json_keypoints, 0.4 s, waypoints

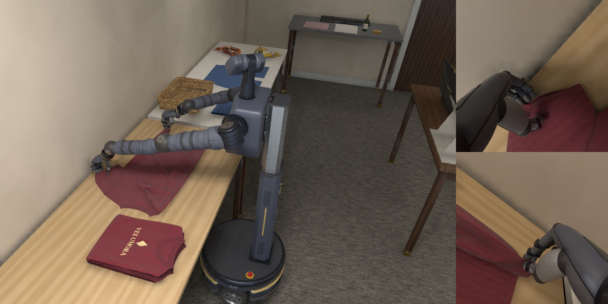R 589 -262 85, 22 -1 -97, 97 -3 22, 0, tips 15 34 124, 21 49 125, 7 49 126, -12 47 121, -28 49 109. L 775 169 16, 0 0 -100, -96 29 0, 35, tips 14 -22 124, 21 -73 125, 4 -73 126, -13 -73 121, -28 -76 109. Base. Camera -228 1577 1254, 18 -81 -56, -97 -25 4
{"right": {"points": [562.3, -260.9, 202.4, 579.4, -261.4, 83.2, 598.8, -262.1, 87.7], "thumb": [14.6, 34.3, 123.6], "index": [21.1, 49.1, 125.2], "middle": [6.8, 48.6, 126.2], "ring": [-12.2, 46.5, 121.3], "little": [-27.8, 48.9, 108.7]}, "left": {"points": [775.2, 168.9, 135.9, 748.7, 177.4, 16.0, 801.5, 161.3, 15.9], "thumb": [14.5, -22.5, 124.1], "index": [20.9, -72.9, 125.3], "middle": [4.4, -72.6, 125.6], "ring": [-12.8, -73.1, 121.3], "little": [-27.7, -75.7, 108.9]}, "base": [0.0, 0.0, 0.000]}

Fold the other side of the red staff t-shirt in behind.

{"right": {"points": [562.6, -260.5, 201.0, 579.4, -261.0, 81.8, 598.9, -261.6, 86.2], "thumb": [18.7, 67.5, 108.4], "index": [19.0, 28.8, 115.1], "middle": [4.8, 37.5, 120.3]}, "left": {"points": [773.4, 169.7, 128.1, 745.2, 178.5, 8.2, 801.0, 161.7, 8.0], "thumb": [15.0, -19.8, 124.6], "index": [20.9, -73.0, 125.2], "middle": [4.4, -72.5, 125.6], "ring": [-12.8, -73.5, 121.7], "little": [-27.9, -75.6, 108.8]}, "base": [-0.1, 0.0, 0.000]}
